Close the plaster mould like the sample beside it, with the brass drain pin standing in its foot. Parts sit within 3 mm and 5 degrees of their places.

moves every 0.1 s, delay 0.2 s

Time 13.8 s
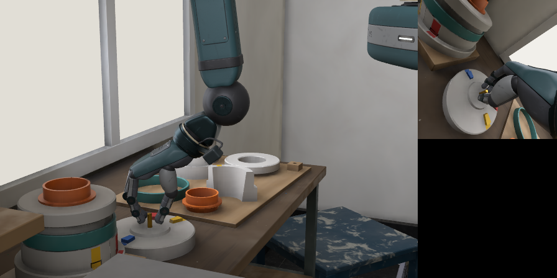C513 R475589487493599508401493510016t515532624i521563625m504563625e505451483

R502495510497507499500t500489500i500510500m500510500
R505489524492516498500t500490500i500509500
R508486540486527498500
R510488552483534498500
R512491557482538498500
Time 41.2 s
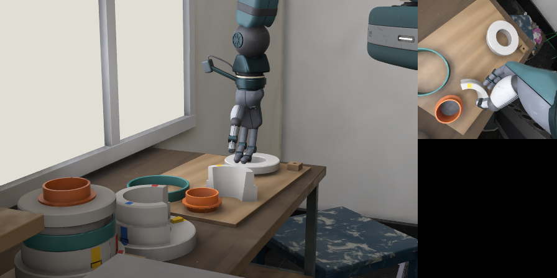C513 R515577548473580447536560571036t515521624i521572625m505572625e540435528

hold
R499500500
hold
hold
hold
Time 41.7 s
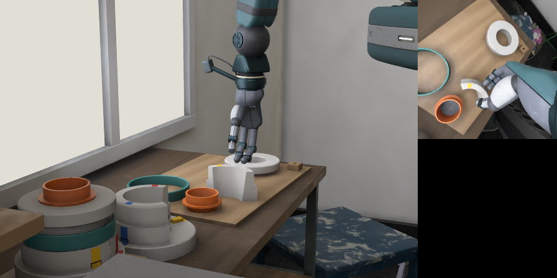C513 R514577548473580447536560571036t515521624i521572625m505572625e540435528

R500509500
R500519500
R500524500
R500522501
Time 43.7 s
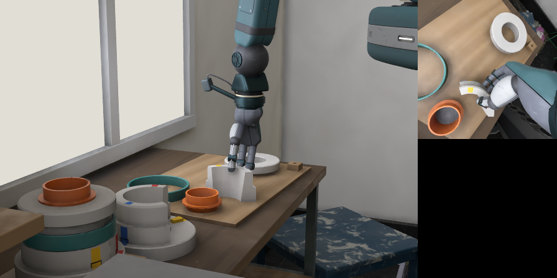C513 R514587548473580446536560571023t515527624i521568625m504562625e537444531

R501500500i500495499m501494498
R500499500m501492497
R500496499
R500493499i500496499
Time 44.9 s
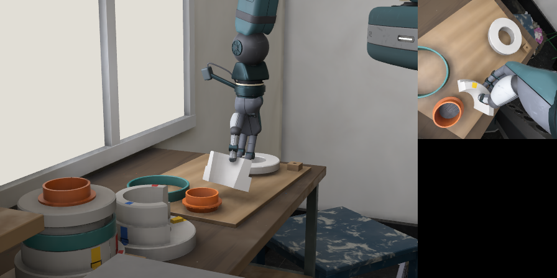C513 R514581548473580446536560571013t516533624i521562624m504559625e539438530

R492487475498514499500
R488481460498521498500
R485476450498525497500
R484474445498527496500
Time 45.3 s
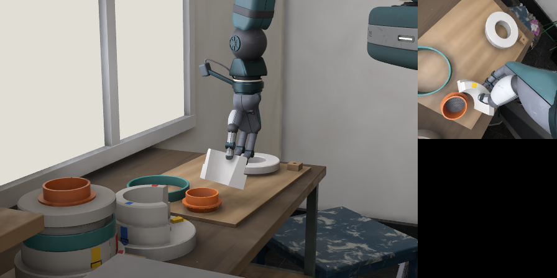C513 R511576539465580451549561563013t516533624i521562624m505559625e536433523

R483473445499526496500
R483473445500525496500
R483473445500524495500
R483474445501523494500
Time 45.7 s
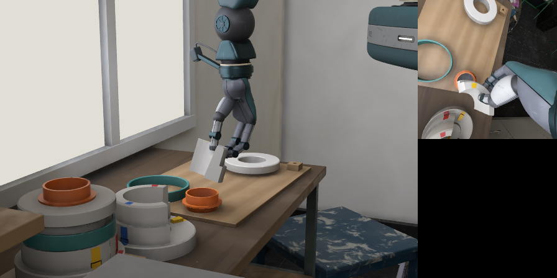C513 R503565517453581466571558539013t516533624i521562624m505559625e530421505

R482477446502522494500
R484493452502519495500
R487511461503515496500
R492529478502509498500
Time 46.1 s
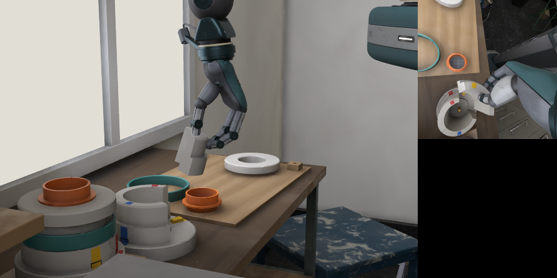C513 R496558494451586483584551516013t516533624i520561624m505559625e527415486

R497539492
R500540501500501500500t499511497i500493498m500492497
R501533502
R501519501
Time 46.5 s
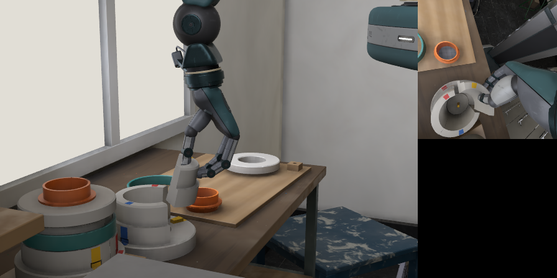C513 R494572488452587489587549509013t516533624i521561624m505559625e517426483

R501507500
hold
hold
R498504501500500501500
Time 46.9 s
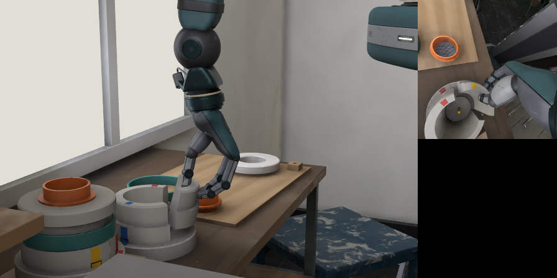C513 R494577489452587489587549509012t515532624i521561624m504559625e514431484

R496508500
R496509500500500501500
R498508500
R499505500500500501500
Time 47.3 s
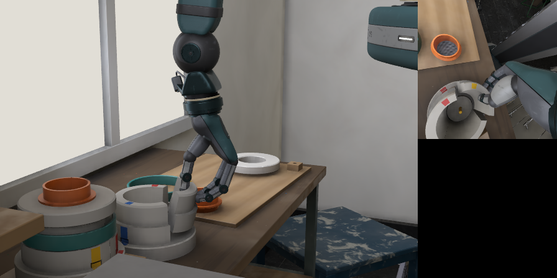C513 R493580489451586489586550510012t515532624i521561624m504559625e512433484

Rt500509498i500496499m500494498
Rt500503499i500499499m500498499
Rt500499500i500501500m500501500
Rt500497500i500504500m500504500
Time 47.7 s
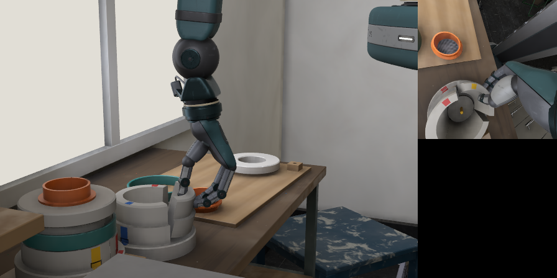C513 R493581489450586490586551510013t515531624i521561624m504558625e512435484

Rt500496500i500506501m500506500
Rt500495500i500506501m500509500
Ri500503501m500506500
Rt500498500
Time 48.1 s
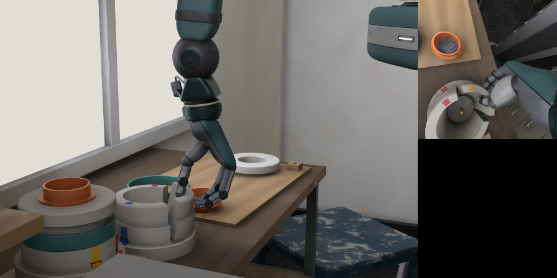C513 R493581489450586490586551510024t515527625i521566625m504565625e512435484

Rt501500500
R497501500t500501500
R493501500500499500500
R491501499
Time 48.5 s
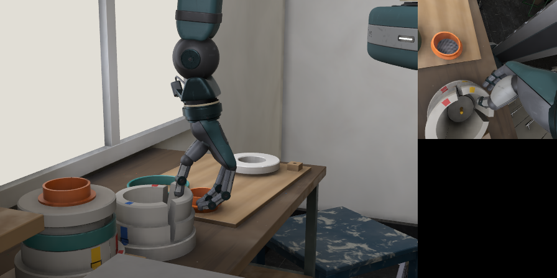C513 R492581489450586490586551510027t515525625i521567625m504568625e512435484

R492501499
R492501500500499500500i500501500
R492501500
hold
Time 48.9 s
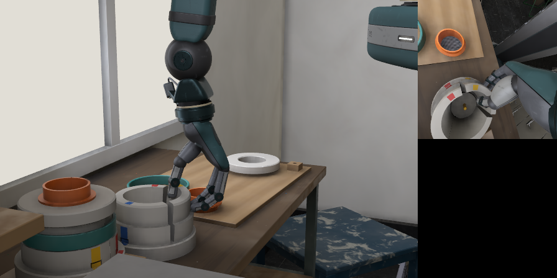C513 R489582488451586489586551511027t515526625i521568625m504568625e511436483

hold
Ri500499500
hold
R499500500t500496500i500504500m500504500
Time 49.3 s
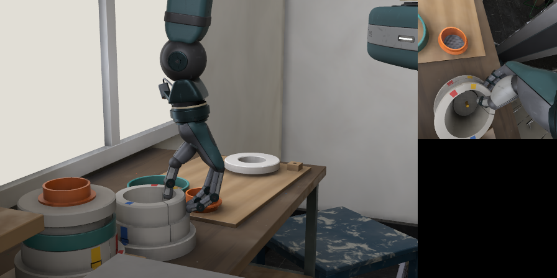C513 R488582488451586489586551511027t515526625i521568625m504568625e511436483

Ri500505500
Rt500496500
hold
R500498501500499500500t500495500i500504500m500505500
R499490507500494503500t500484500i500516500m500517500
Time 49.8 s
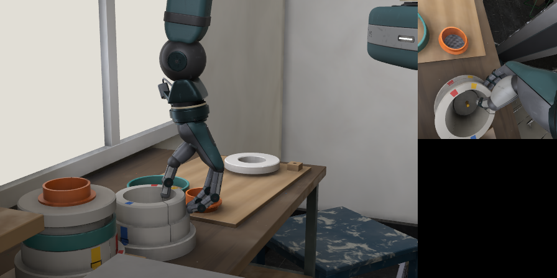C513 R488582488451586489586551511035t515522625i521573626m504572625e511436483

R497482515499487506500t500473500i500527500m500525501
R495487527500477509500t501473499i500528499m500528500
R493497537502468512500t501481498m500519499
R491504541505464513500
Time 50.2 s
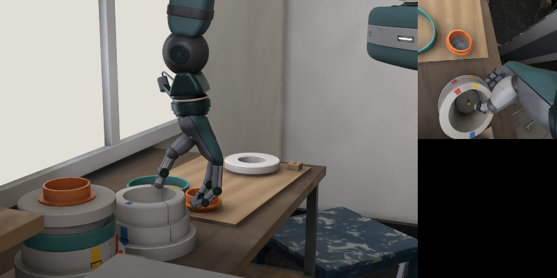C513 R487577492448583482581555522077t515502625i521595626m504592626e514432488

R491505540508463512500
R491505539511463510500
R490504538513463509500
R491504537515463507500
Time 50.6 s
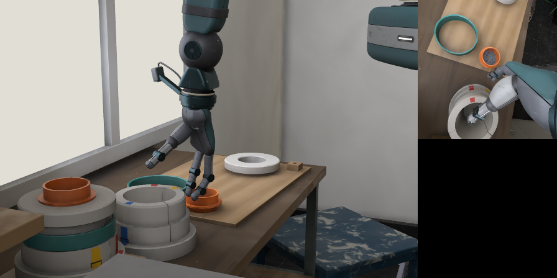C513 R483578507449577461549563560096t516489623i521605625m504606625e517435500

R491503536516464506500
R491503534518465504500
R491502533519465502500
R491502532520465501500
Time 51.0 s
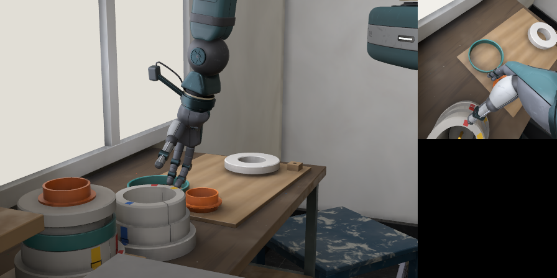C513 R479580522465582455504550587096t516488623i521605625m504606625e519439509

R491503531521466500500
R491503530522467499500
R491503529523467498500
R492504528524468496500
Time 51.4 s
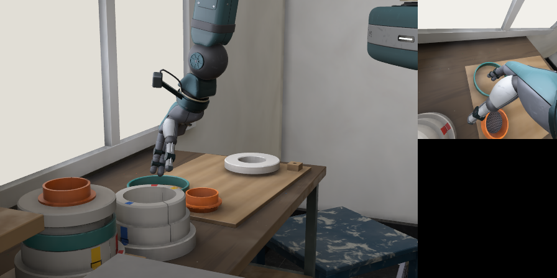C513 R476581535484593467459524588096t516488623i521605625m504606625e521443514

R493506526524470496500
R495514518518479497500
R497520510511488498500
R499516504505495499500
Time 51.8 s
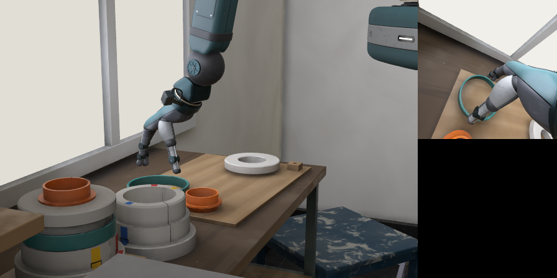C513 R473583547497600495425501566096t516488623i521605625m504606625e520449517

hold
R501500500500500500500
hold
R500500500
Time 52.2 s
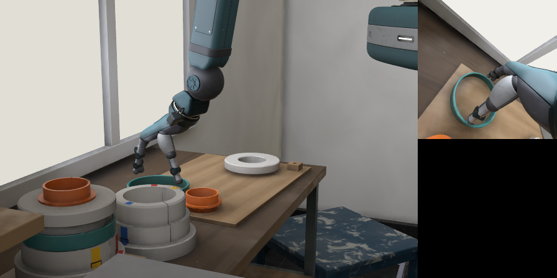C513 R472589549498600501421498561096t516488623i521605625m504606625e519453518

Rt500496499i500505498m500502500
Rt499489495i500514493m500509496
Rt498482489i500516490m500517489
Rt500481486i500520485m500518487
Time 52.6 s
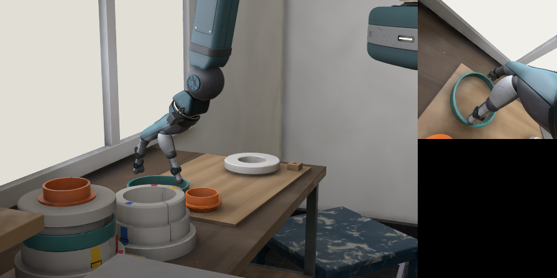C513 R473589549499600501421498561096t515484622i521608623m504609624e519453518

Rt502486488i500515488m500512490
Rt501492493i500510491m500509492
Rt499497496
Rt499499498
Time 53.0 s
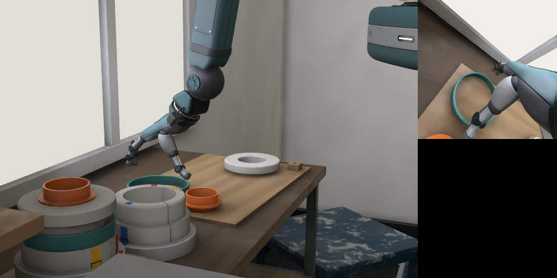C513 R473589549499600501421498561096t516465608i521629609m504627611e519453518

Rt500504504i500495504m500496504
Rt500503502i500497502m500499501
Rt500509507i500492505m500496502
Rt500502502i500499501m500499500
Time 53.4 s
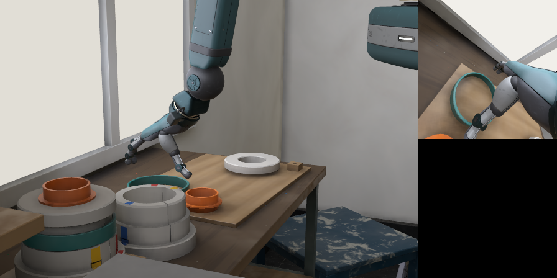C513 R473589549499600501421498561096t515466609i521627610m504627611e519453518

Rt500507505i500493504m500495503
Rt500497499i500501500m500499502
R500501500t500503502i500497502m500499501
R500508500t500496498i500503498m500501500
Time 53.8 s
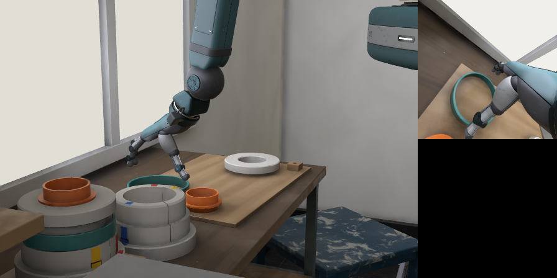C513 R473589549499600501421498561096t515472613i521621613m504624613e519453518

R500515500i500502499
R500518500t500497498
R500518500
R500511500
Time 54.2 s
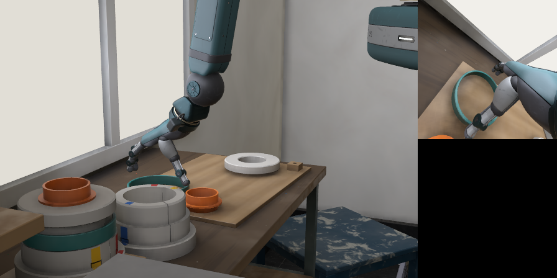C513 R472594549499600501421498561096t515469611i521624612m504625613e518457518

hold
hold
Rt500504503i500495504m500495504
Rt500505504
Ri500495504m500495504
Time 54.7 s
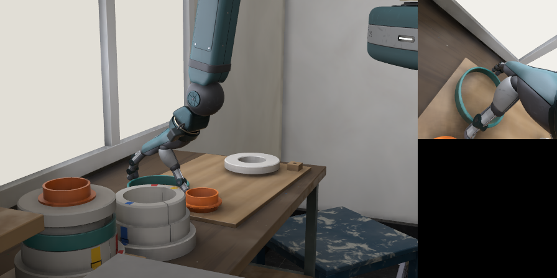C513 R472596549499600501421498561096t515469611i521624612m504624613e518460519

Rt500501501i500495504m500495504
Rt500497498i500499500m500498502
R500501500t500508503i500492503m500497500
Rt501521509i500486505m500494500
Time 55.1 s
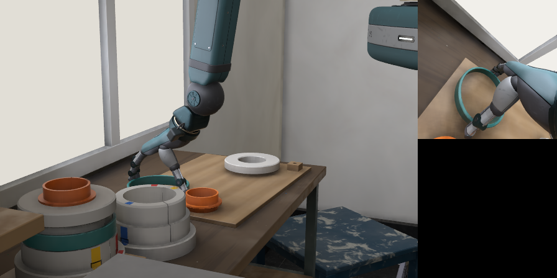C513 R472596549498600501421498561096t515470613i521619616m504619618e518460519

Rt501532512i500480507m500489502
hold
Rt501532510i499477508m500486504
R500500500
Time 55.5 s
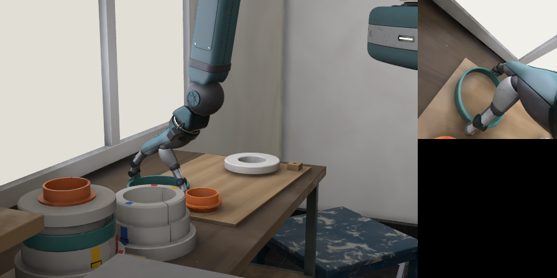C513 R472596549499600501421499561096t515474615i521618616m504618617e518460519

R500496500i499477507
R500491500t501530509m501486503
R500483501
R501480500
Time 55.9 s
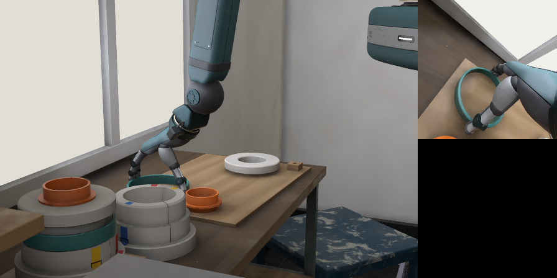C513 R472595549499600501421498561096t516475616i521618617m504618618e518458519

R500486500
R500494500
hold
hold
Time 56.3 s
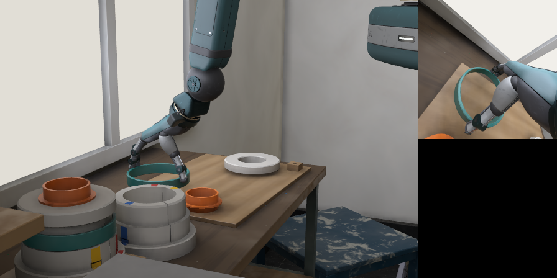C513 R473589549499600501421498561096t516475616i521618617m504618618e519453518

R500485495500499500500
R500471487500498500500
R501466472500496500500
R502470457500493500500t500529509m501485504
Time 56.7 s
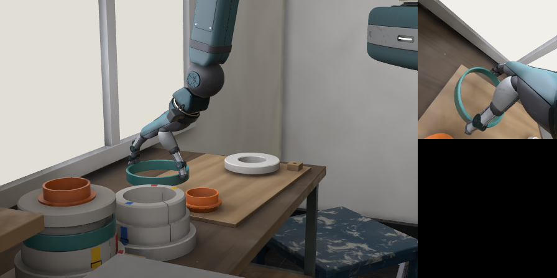C513 R472583547499600501420498560096t516475616i521618617m504618618e520447516

R501478447500491500500
R501485442499490500500
R501490440499489500500
R501491440499488500500
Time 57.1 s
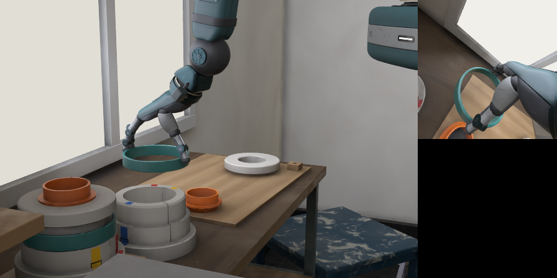C513 R473573528498600501413498550096t515475616i522618617m504618619e519436505

R500492440499488499500
R500493441499488499500
R501496443499488500500
R501499447499488500500
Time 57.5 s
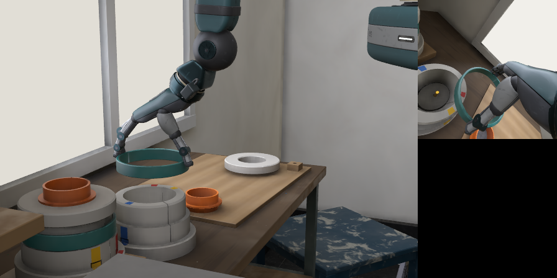C513 R474570504498600500406499535096t515475616i522618617m504618619e516431492

R500507461499491500500
R500514476499495500500
R500513489t501528509i498478507m501484503
R500506496500499500500
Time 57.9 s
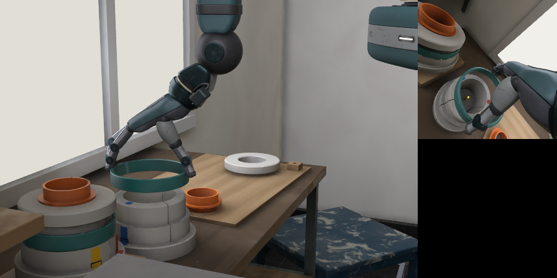C513 R475572488498600499403499522096t515475616i522618617m504618619e513433483

R499500499
hold
hold
hold
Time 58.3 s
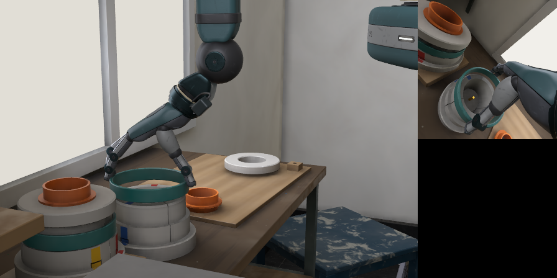C513 R475574487498600499402499522096t516475616i521618617m504618619e512434483

R500506499
R500512499501499500500
R500517500
R500518500t499528509m501483504
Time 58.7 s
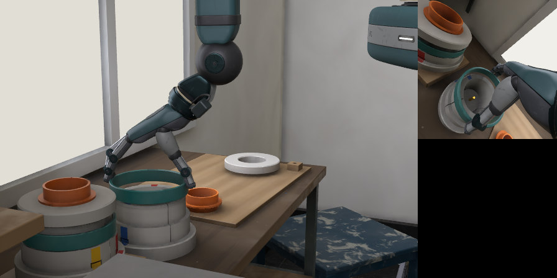C513 R475576487498600500402499521096t516475616i521618617m504618619e511436483

R501520500
R501521500
R501520500
R501518499
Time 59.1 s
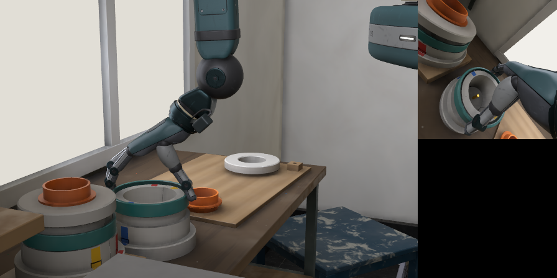C513 R475582487498600500402498521096t516474616i521618617m504617619e508442484

R502514499
hold
Rt502532509i500476507m500488502
hold
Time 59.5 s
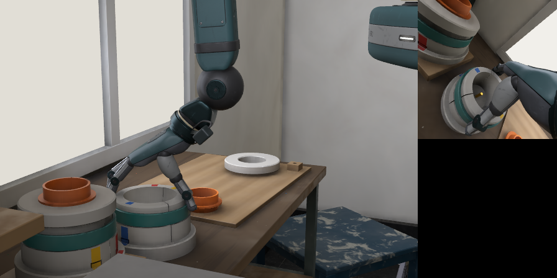C513 R475585487498600500402498521096t515474616i521618617m504617619e507445484

hold
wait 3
R500503499
R499500499t501523508i499482506m501490502
R499500499t500507503i500494502m500497501
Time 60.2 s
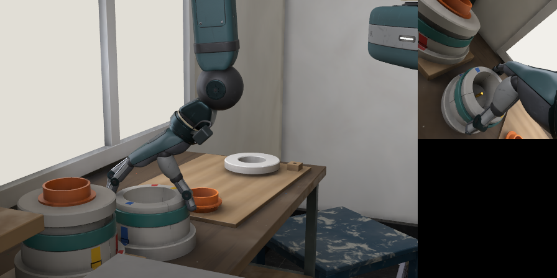C513 R475585487498600500402498521096t515475615i521618617m503618618e507444484

Rt500499499i500501499m500501499
Rt499496498i500503498m500503498
Rt500495497i500504497m500504496
Rt500492494i500507494m500508493
Rm501506495
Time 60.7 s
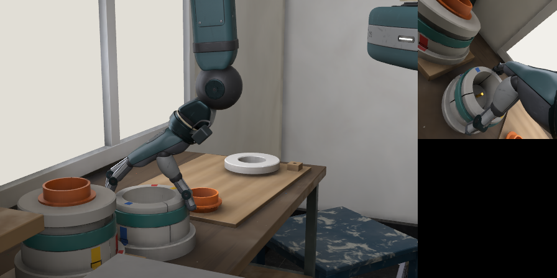C513 R475585486499600500402499520096t515473614i521621614m503621616e507444484

R500500500500500500500t500497496i500503497
R501500502t500501500i500499501m500500501
R507500514500504500500t500501501m500499501
R514501529500508500500i500499501
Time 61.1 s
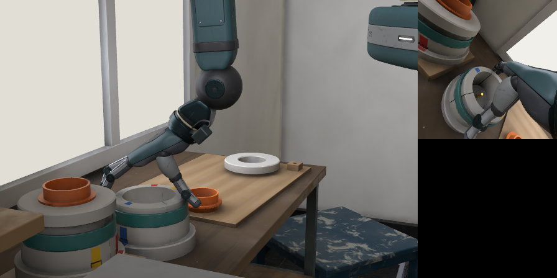C513 R475584486498600500402499520096t515466608i521627609m504627611e507444484

R521502544500512500500t500501501
R525503554500515500500
R527503559500517500500
R528502560500517500500
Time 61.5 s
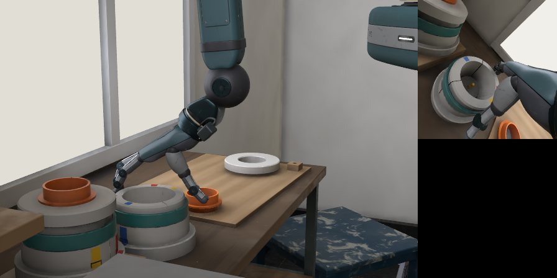C513 R481585499498600500406499533096t515467610i521626611m504627612e510445496

R529502561501517500500
R529502561501517500500
R529503561501517500500
R529502562501516500500
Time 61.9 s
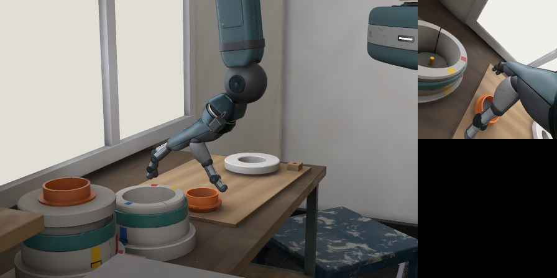C513 R492586523498600500416498555096t515467610i521626611m504627612e519446513

R530502562501516499500
R530502561500515499500
R530503560500515500500
R530503561501514500500
